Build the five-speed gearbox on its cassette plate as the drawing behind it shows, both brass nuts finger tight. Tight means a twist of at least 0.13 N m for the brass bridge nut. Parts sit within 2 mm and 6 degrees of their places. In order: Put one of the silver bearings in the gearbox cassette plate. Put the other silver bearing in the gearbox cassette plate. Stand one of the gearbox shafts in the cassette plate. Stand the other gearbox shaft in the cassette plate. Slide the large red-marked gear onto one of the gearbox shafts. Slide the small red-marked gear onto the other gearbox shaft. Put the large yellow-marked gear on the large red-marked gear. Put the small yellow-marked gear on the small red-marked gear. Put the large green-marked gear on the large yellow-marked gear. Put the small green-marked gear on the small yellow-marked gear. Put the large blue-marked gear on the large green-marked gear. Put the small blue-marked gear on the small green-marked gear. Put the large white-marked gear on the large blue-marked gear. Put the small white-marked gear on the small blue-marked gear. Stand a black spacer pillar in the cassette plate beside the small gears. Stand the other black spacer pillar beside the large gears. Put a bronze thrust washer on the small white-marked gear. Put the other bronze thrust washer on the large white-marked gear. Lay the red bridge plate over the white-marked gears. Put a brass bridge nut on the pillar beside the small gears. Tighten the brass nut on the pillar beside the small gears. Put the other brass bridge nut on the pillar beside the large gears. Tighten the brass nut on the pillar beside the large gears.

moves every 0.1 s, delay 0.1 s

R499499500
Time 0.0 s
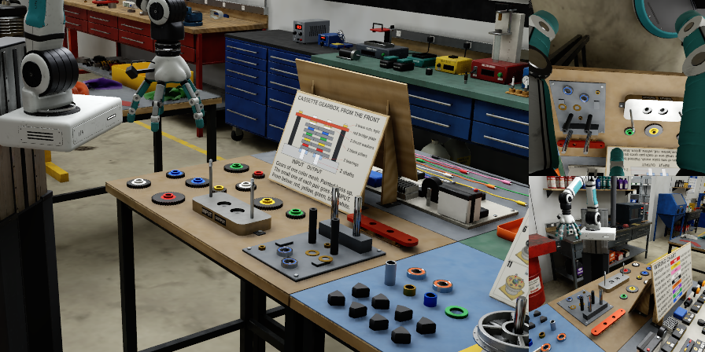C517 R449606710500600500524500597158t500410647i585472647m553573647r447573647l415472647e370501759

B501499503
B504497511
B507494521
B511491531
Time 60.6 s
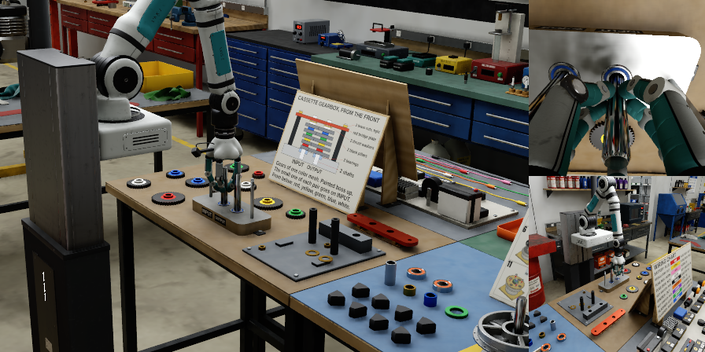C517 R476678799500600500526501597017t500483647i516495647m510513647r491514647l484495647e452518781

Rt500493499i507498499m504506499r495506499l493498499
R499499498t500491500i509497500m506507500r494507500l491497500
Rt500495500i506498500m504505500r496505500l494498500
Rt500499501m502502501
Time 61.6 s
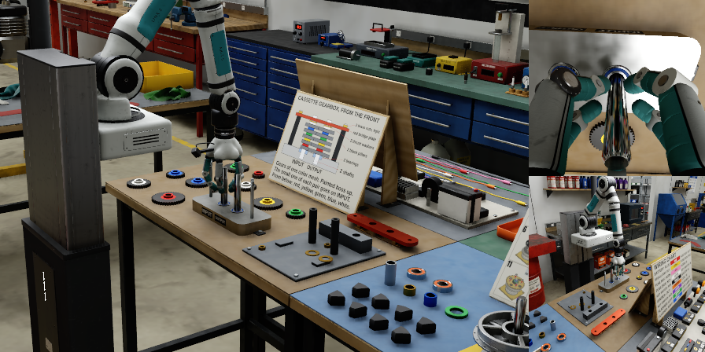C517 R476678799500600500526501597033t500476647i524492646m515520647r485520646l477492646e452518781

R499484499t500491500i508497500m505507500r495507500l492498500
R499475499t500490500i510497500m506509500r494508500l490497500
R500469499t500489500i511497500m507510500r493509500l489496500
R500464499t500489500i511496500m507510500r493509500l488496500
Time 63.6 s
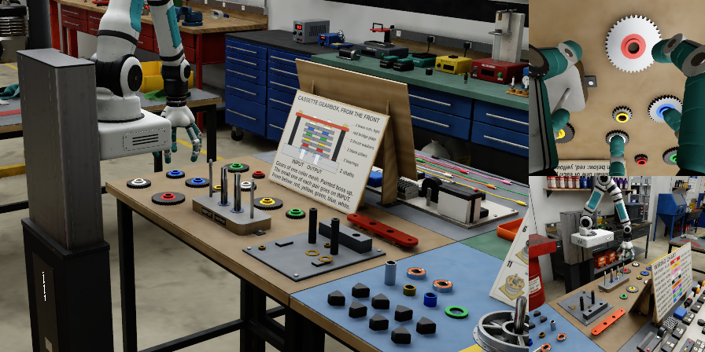C517 R438663827501600499534500594111t500436647i561480647m537551647r463552647l439480647e423508783

R483531506
R491534503
R497533500
R499525499
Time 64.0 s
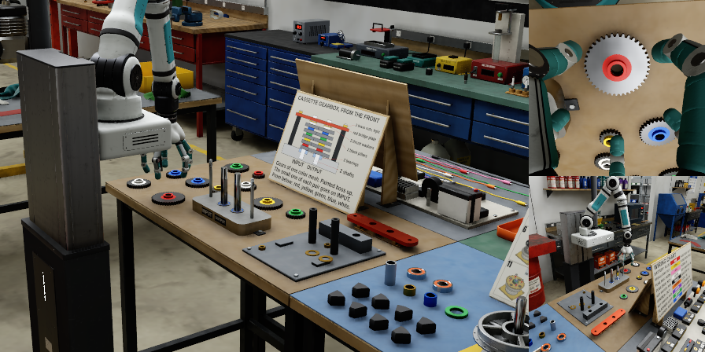C517 R431677829500600499535501594111t500436647i561480647m537551647r463552647l439480647e423516798

R500516499
R500508498
R500504498
hold
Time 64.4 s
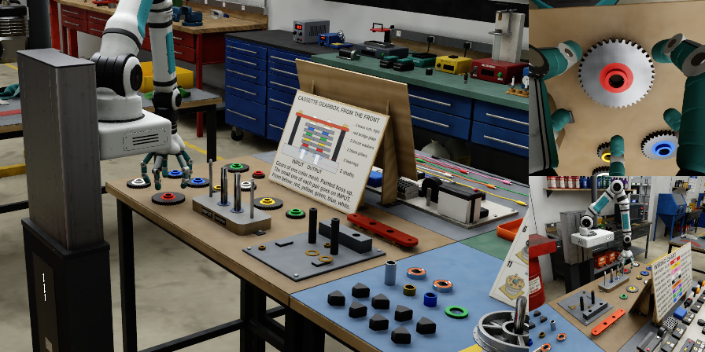C517 R431684829500600500535500594111t500436647i561480647m537551647r463552647l439480647e425522805

hold
hold
R500507499
R500516499
R500523499
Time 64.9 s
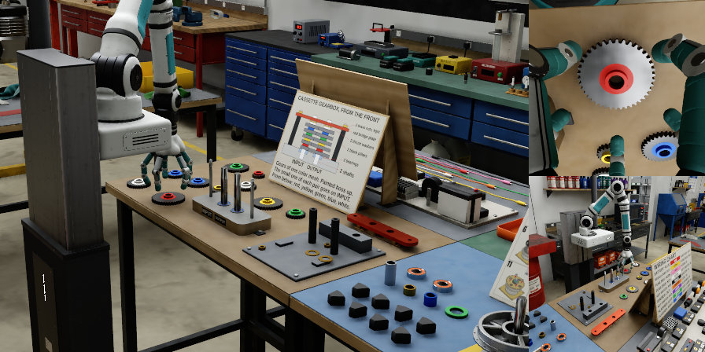C517 R431686829500600500535500594111t500436647i561480647m537551647r463552647l439480647e425524807

R500524499
R500520498
R500514498
R500507498
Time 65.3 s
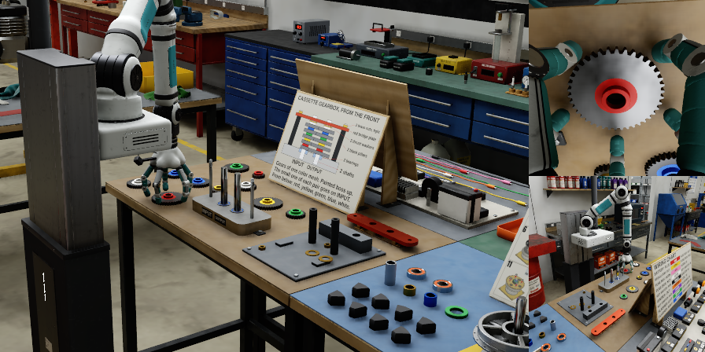C517 R431696829500600500535500594111t500436647i561480647m537551647r463552647l439480647e428532814

hold
hold
Rt500503500i497501500m498498500r502497500l503501500
Rt500505500i495501500m497496500r503496500l505501500
hold
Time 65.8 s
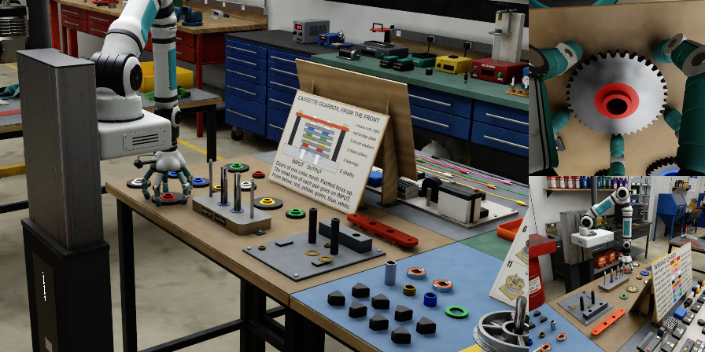C517 R431697829500600500535500594111t500437647i561481647m537551647r463552647l439480647e428533815

Rt500504500r503496500l505502500
Rt500504500i495502500m497496500r503496500l505502500
Rt500504500r503496500l505502500
Rt500499499i495502500m497496500r503496500l505502500
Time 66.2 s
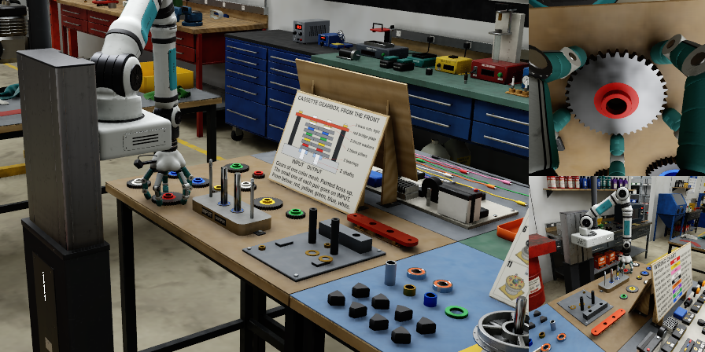C517 R431697829500600500535500594103t500442647i559481646m536549647r465549646l441481646e428533815

Ri495502500m497496500r503496500l505502500
Ri495502500m497496500r503496500l505502500
Ri495502500m497496500r503496500l505502500
Ri495502500m497496500r503496500l505502500
Rm497496500r503496500l505502500
Ri500500501m497496500r503496500
Rm497496500r503496500l500500501
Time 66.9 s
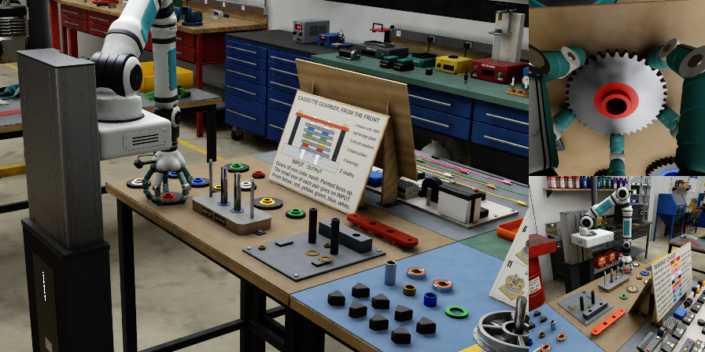C517 R431697829500600501535500594097t500441646i554482646m533545646r468545646l446483646e428533815

Rt500502500i498501500m499499500r501499500l502500500
Rt500512499i484505498m490487498r509487498l516505498
Rt500523496i469510492m481475492r518475492l531510492
Rt500530493i460513487m475467486r524466486l540513487
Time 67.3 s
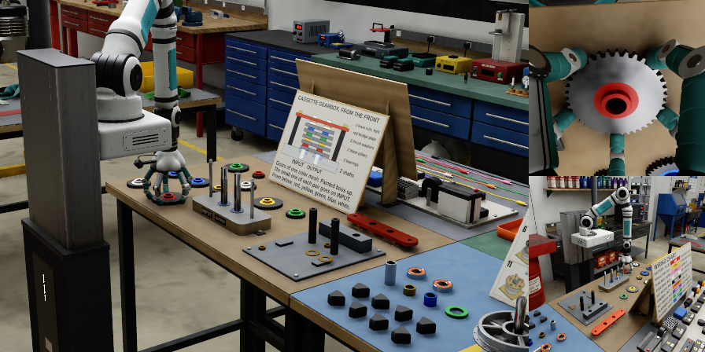C517 R431697829500600500535500594093t500443646i553483646m532543646r469543646l448483646e428533815

Rm476467486
Rr523468486
Rt500528493
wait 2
R499495498
R499486498
